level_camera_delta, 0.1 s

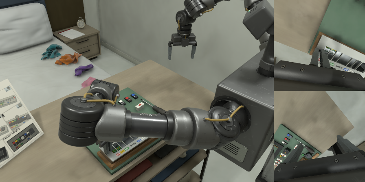R 231 597 1134, 0 100 0, 99 0 12, 110. L -115 766 659, 0 100 0, 60 0 80, 8. Base. Camera 848, 0 59 81, 100 0 0

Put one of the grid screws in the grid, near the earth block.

R500500500 L500504500500537499492 B500500500
